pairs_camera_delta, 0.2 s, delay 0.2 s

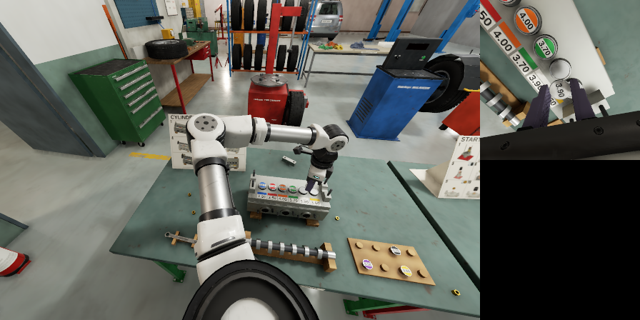R 272 97 625, 1 72 69, 46 -62 64, 29. Base. Camera 1477, 0 -72 -69

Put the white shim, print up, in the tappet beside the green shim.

position x=-9 y=+8 z=+21 rotation rx=+0.5 ry=+0.7 rz=+0.7 grip=-28 | base forward=+0 left=+0 turn_left=+0.0
